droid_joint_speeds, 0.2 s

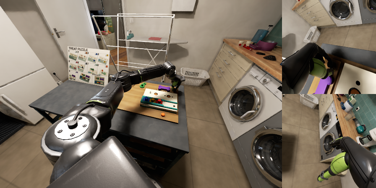R joints 9 129 19 115 -62 64 -145, 386 -305 345, 0 0 -100, 100 0 0, 96, tips 15 -12 123, 21 106 124, 4 106 125, -13 107 122, -28 104 102. L joints 76 40 -72 64 69 -56 11, 668 275 47, 0 0 -100, -97 23 0, 11, tips 15 -28 124, 15 -65 126, 6 -43 75, -10 -40 66, -21 -39 59. Torso joints 352. Base. Head 45 42. Camera 81 59 507, 53 53 -67, 71 -71 0

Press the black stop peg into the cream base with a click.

[0.00, 0.00, 0.00, 0.00, 0.00, 0.00, 0.00, 0.00, 0.000, 0.000, 0.000, 0.000, 0.000, 0.000, 0.000, 0.000, 0.000, 0.000, 0.000, 0.000, 0.000, 0.000, 0.000, 0.04, 0.00, 0.02, 0.01, 0.02, -0.06, -0.01, 1.00, 0.005, -0.027, -0.008, 0.003, 0.022, -0.008, 0.001, 0.001, -0.008, 0.000, 0.000, 0.000, 0.000, 0.000, 0.000, 0.000, 0.000, 0.000, 0.00, 0.00, 0.00]
